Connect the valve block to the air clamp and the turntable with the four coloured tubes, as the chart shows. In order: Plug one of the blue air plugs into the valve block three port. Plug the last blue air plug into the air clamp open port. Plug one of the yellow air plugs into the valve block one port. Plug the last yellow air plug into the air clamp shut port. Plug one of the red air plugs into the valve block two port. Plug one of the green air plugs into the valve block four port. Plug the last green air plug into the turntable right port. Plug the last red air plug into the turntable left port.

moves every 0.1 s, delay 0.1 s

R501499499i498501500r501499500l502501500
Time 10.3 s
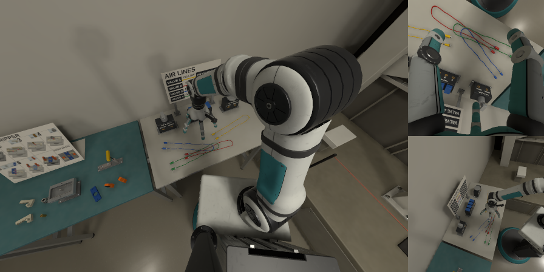C559 R492654363500600500400500509158t500410647i585472647m553573647r447573647l415472647e532533289

Ri495502501r503495501l505502501
Ri484505505r510486505l516505505
Ri484505504r510486504l516505504
Ri483505504r510486504l517505504
Ri483505502r510486502l517505502
Ri483505501r510486501l517505501
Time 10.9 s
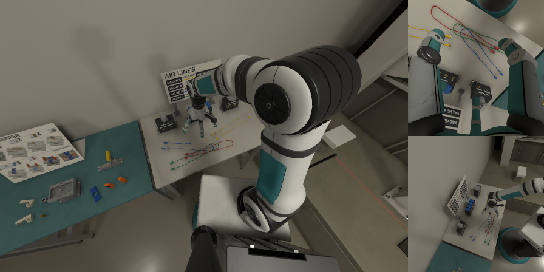C559 R492654363500600500400500509152t500410647i568478651m553573647r458558651l432478651e532533289

Ri483506500r510486500l517506500
Ri484506499r510486499l516506499
Ri484506498r510486498l516506498
Ri484505497r510486497l516505497
Ri484505496r510487496l516505496
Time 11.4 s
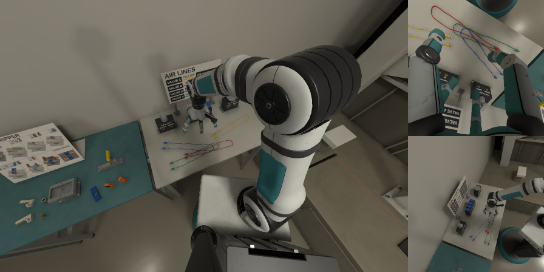C559 R492654363500600500400500509134t500410647i543486651m553573647r473537651l457486651e532533289

Ri486504496r510487495l514504496
Ri490503497r509487494l510503497
Rr509488494
Rr509488493
R502498497r508489492
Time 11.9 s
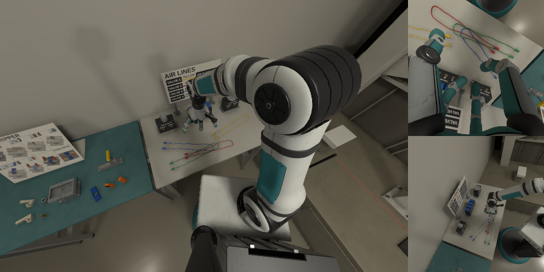C559 R492654363500600500400500509118t500410647i524492647m553573647r488517644l476492647e532533289

Rr508489491
Rr508489491
Rr507490490
Rr507491489
Rr506491489 B500500501
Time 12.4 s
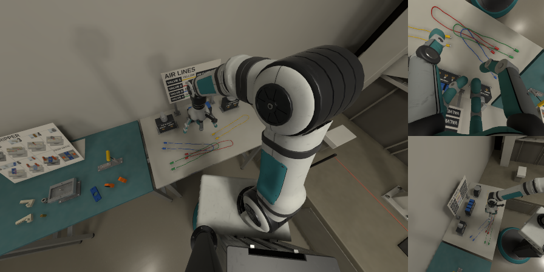C559 R493654362500600500400500509104t500410647i524492646m553573647r500500631l476492646e532533288

Rr506492488 B503500509
Rr505492488 B509500523
Rr505493487 B515500538
Rr504494487 B519500550
Rr504495487 B522501560
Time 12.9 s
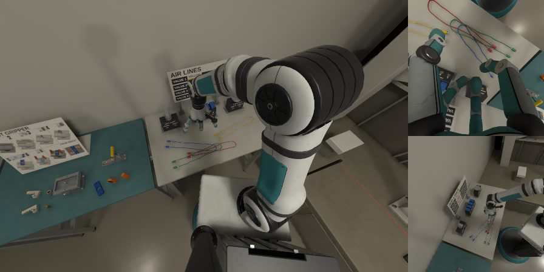C559 R492653363500600500400500509114t500410647i523492646m553573647r509488613l477492646e532533289

Rr503496489 B525501568
R501499499r502498491 B527501572
Rr500500493 B527501572
Rr500500494 B525502568
B523501561
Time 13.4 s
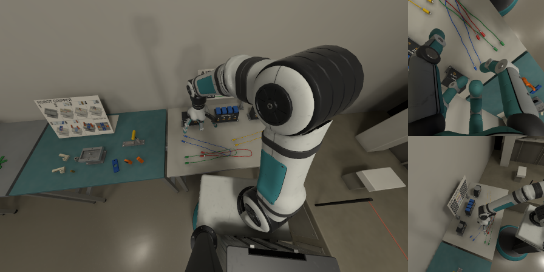C559 R492654363500600500400500509119t500410647i523492646m553573647r513483598l477492646e531533290

B519500551
B514500539
B509500524
B503500510
hold
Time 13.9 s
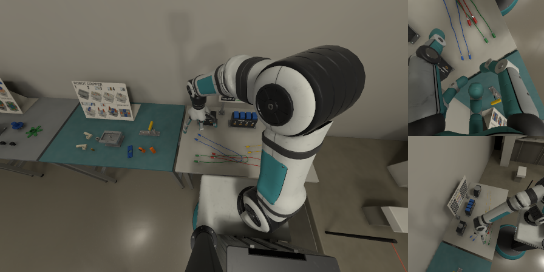C559 R493654362500600500400500509119t500410647i523492646m553573647r513483593l477492646e532533288

hold
hold
hold
Rm500499499
Rm491488504
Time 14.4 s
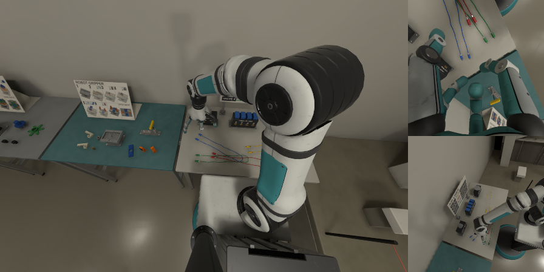C559 R493654363500600500400500509119t500410647i523492646m553573647r513483593l477492646e532533288

Rm490486505
Rm490486504
Rm490486503
Rm490486502
Rm490486501
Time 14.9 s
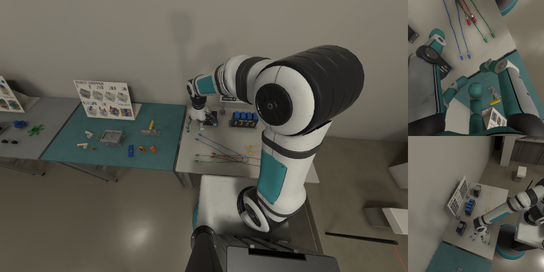C559 R493654363500600500400500509105t500410647i523492646m541556651r513483593l477492646e532533288

Rm490486500
Rm490486499
Rm490486498
Rm490486497
Rm490487496
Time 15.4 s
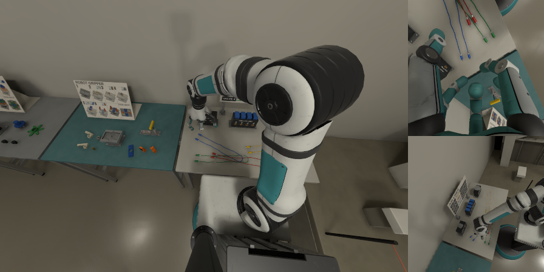C559 R493654363500600500400500509087t500410647i523492646m525535652r513483593l477492646e532533288

Rt500505500m490487495
Rt500520504m491487494
Rt500531506m491488493
Rt500531503m491488492
Rt500531499m492489492
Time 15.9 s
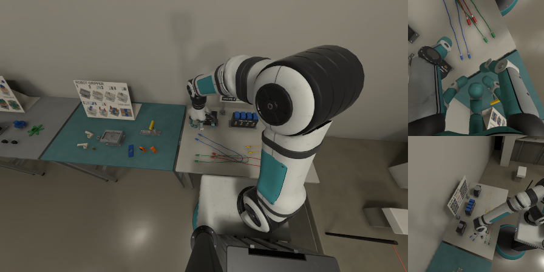C559 R493654363500600500400500509058t500429651i523492646m511515644r513483593l477492646e532533288

Rt500531496m492489491
Rt500525495m493490490
Rm493490490
Rm493491489
Rm494491489
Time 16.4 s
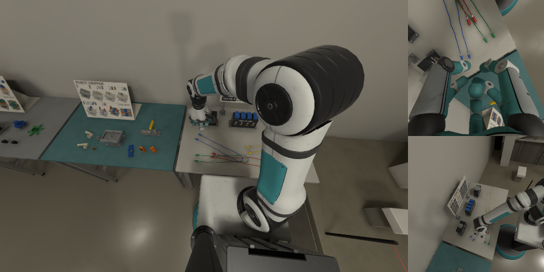C559 R493654363500600500400500509018t500471647i523492646m500500632r513483593l477492646e532533288

Rm494492488
Rm495493488
Rm495493487
R501500499500501500500m495494487
R503506501498507502500m496494487
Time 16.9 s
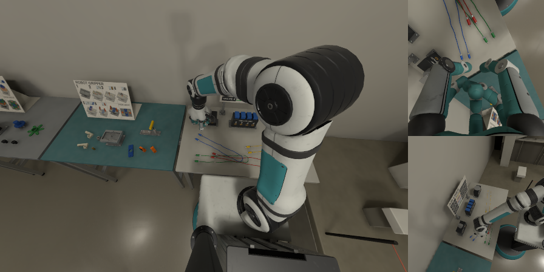C559 R493654363500600500400500509026t500474646i523492646m492488616r513482590l477492646e532533288

R504513504495513504500m496495487
R506518506493521506500
R507522507491527508500
R507524507489532510500m497496489r499502506
R507523508488535510500
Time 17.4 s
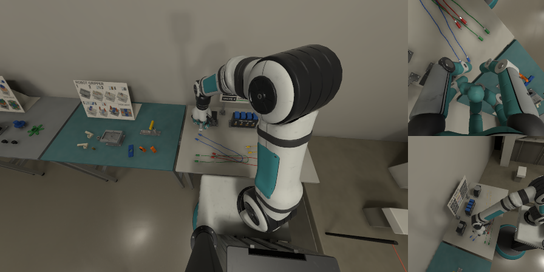C559 R494661365490599491408495539029t500474646i523492646m490486611r513481587l477492646e532536297

R507522507488536510500
R507521506488536509500
R507520505487536509500
R507519505487536509500
R506519505486536509500
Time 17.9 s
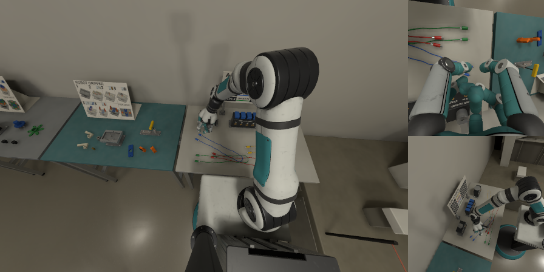C559 R496674369464592484454498589029t500474646i523492646m490486610r513481586l477492646e536543310

R506519504485535509500
R506519504485535508500
R506519505485535508500
R506519504484535508500
R506519504483535508500
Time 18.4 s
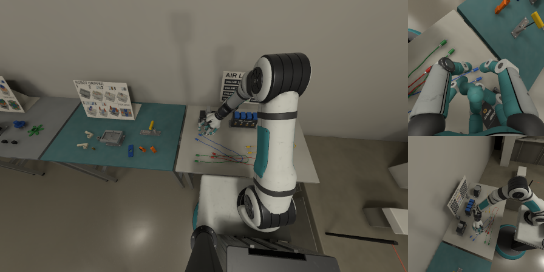C559 R498684372441580491517523596029t500474646i523492646m490486610r513481586l477492646e541550319

R505519504483534507500
R505519504483534507500
R506520504483534507500
R506521505483534507500
R506523505482534507500
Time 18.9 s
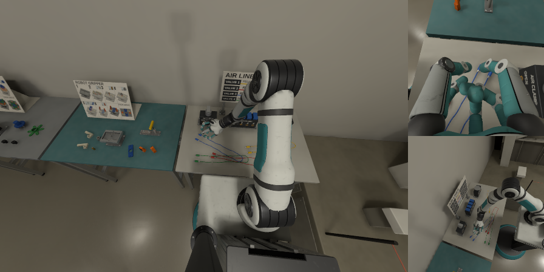C559 R501695376430571509563555555029t500474646i523492646m490486610r513481586l477492646e546558327

R506524506482534507500
R506526507483533507500
R506527507484531506500
R506527507487528505500
R506525507489523504500
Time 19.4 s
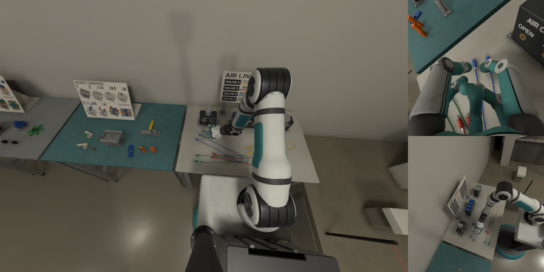C559 R503709380433569529569572489029t500474646i523492646m490486610r513481586l477492646e546568334

R505522506493515503500
R504519505497507501500
R503511503
hold
hold
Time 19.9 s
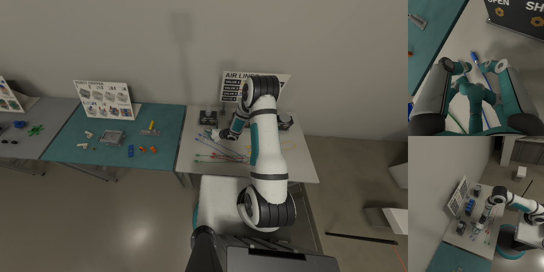C559 R506721384438570536560572464029t500474646i523492646m490486610r513481586l477492646e545578339

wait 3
R500499499
hold
R500499499
hold
hold
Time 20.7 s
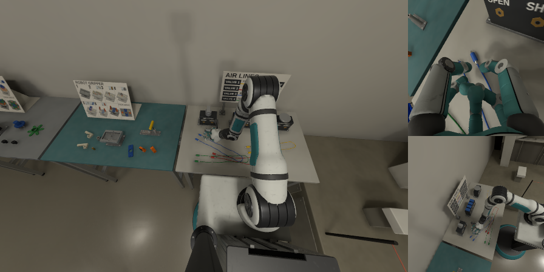C559 R505721384438570536560572465029t500474646i523492646m490486610r513481586l477492646e545578339

R494505503500501501500
R487512508
R484518511
R485521510500501500500
R489519507
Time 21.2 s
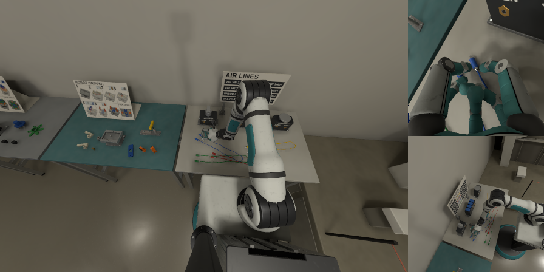C559 R500727388438569537559572464029t500474646i523492646m490486610r513481586l477492646e542583341

R493514504
R497507501
R500502499
Ri500501501
Ri500502501l500501501
Ri500503501l500502501
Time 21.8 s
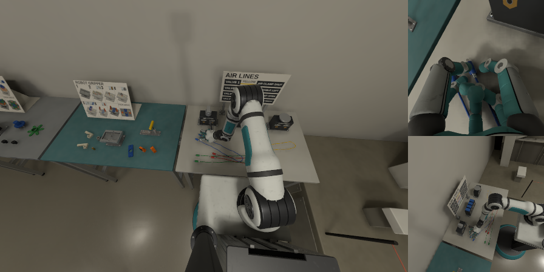C559 R497732390438569537559572464029t500474646i523492647m490486610r513481586l477492646e538590344

R501498499i501504501
R500496499
R500498499i502504500
R501500499i502502499l500500499
R501501498i501499499
Ri501498498l500499499
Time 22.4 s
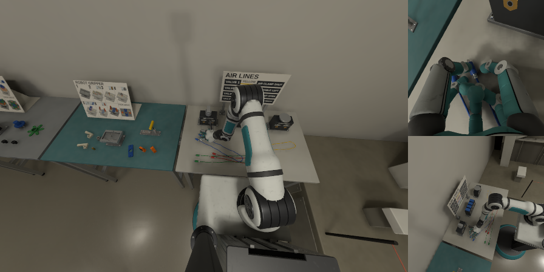C559 R497732390438569537559572464029t500474646i524494647m490486610r513481586l477494647e538589343

Rl500499500
Ri497499500l503500501
Ri493502501l499500501
Rl507502500
Ri492503498l509504498
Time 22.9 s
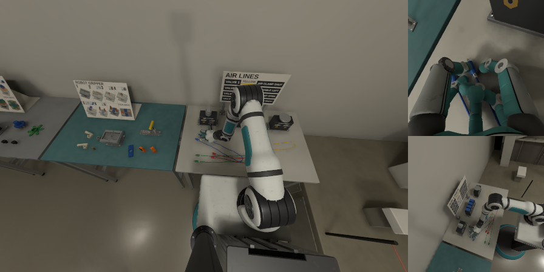C559 R497732390438569537559572464029t500474646i522492646m490486610r513481586l478492647e538590343

R501499499i491505498l509504498
Ri491505497l510505496
Ri492506497l511506495
Rt500501500i490507495l511507493
Rt500502499i490507494l511507492
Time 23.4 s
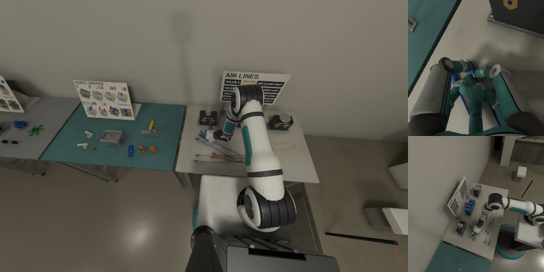C559 R497732390438569537559572464029t500474646i511496644m490486610r513481586l490496644e538589343

Ri489507492l512506491
Rl513505491
Rt500501499
Ri489505493
Ri492504498l509504497
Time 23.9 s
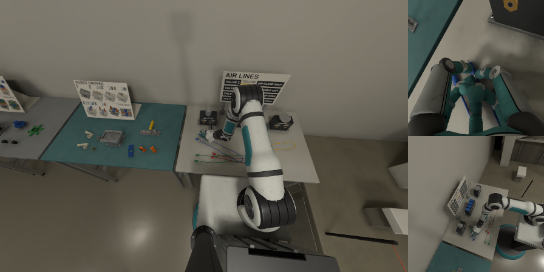C559 R497732390438569537559572464027t500476645i510498644m490486610r513481586l490499644e538589344

Ri487504492l513503492
hold
Rl513504490
hold
hold
hold
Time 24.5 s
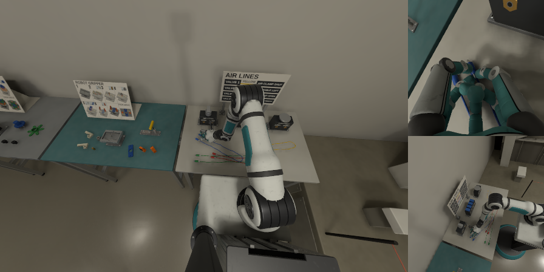C559 R497732390438569537559572464027t500476645i510498645m490486610r513481586l490498644e538589344

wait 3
R501493498500500500500
R502483497501501500500
R509472494500504500500
R518468489498507501500
R531474483496511501500
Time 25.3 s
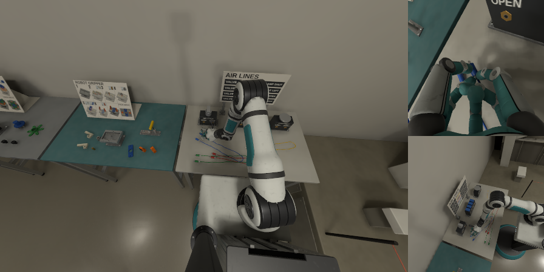C559 R499723388440569540557572461027t500476645i510501644m490486610r513481586l490501644e539583341

R541485478494515501500
R547492481493518502500
R550495486493520502500
R551496491494521502500
R551497494496522502500
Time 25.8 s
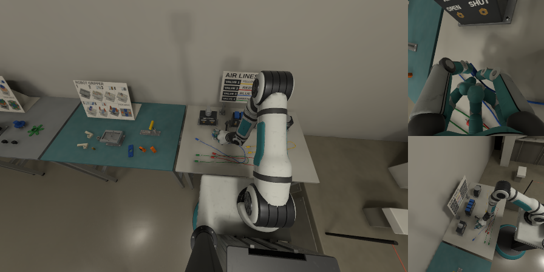C559 R523717380452572549539568438027t500476645i510501644m490486610r513481586l490502643e551571336

R551498497497522502500
R552498498497522502500
R552498500498522502500
R552499501499521501500
R551499503500520501500
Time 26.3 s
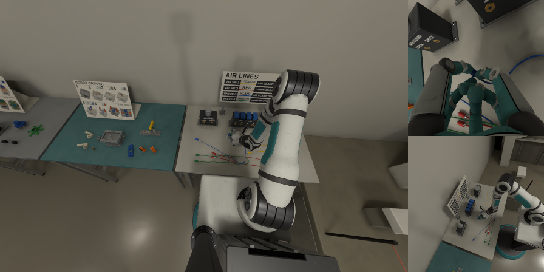C559 R551717379471574561507565425027t500476645i510499645m490486610r513481586l490503643e566569333

R551499504500519501500
R550501506501518500500
R548502510502516500500
R538504517503511499500
R526506522504506498500
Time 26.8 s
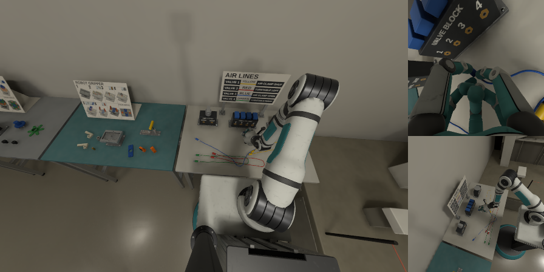C559 R578717384491572569482567428027t500476645i510499645m490486610r513481586l490503643e578571329

R513506522504502498500
R505505518503500499500
R501502510
R500500503
hold
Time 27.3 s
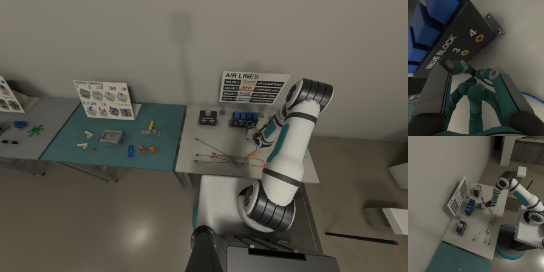C559 R584720393494569572481570431027t500476645i510499644m490486610r513481586l490503643e580577331

hold
Rt500489500
Rt500486500
Rt500485500i487504492
Rt500487500
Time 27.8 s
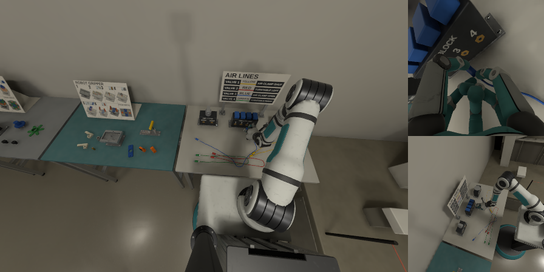C559 R584720393494569572481570431034t500465645i510499645m490486610r513481586l490503643e580577332

hold
Rl512500492
Rl512501492
hold
hold
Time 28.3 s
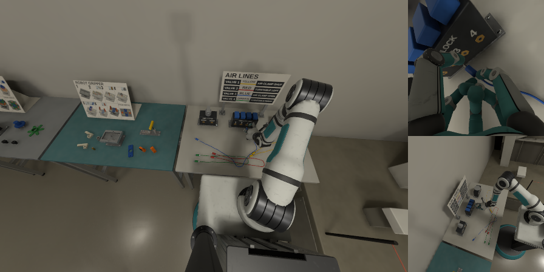C559 R584720393494569572481570431041t500455645i510500645m490486610r513481586l491504642e580577332

Rt500514502
Ri487503492l512501492
Rt500515500
Rt500511499
Ri488503492l513500492
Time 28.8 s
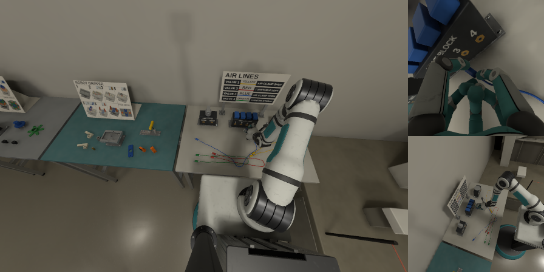C559 R584720393494569572481570431031t500470646i509501645m490486610r513481586l490506642e580577332

Rt500504499
Ri488504492l512500493
hold
hold
R501498500499505505500
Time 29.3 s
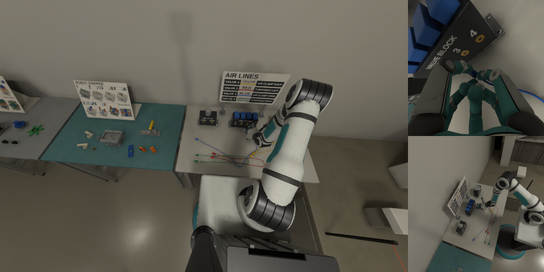C559 R584720393494569572481570431027t500476645i510502644m490486610r513481586l491507641e580577332

R501498501497510510500
R501498502496512512500
R501498501496512512500
R501498501496512512500
R501499501496512512500
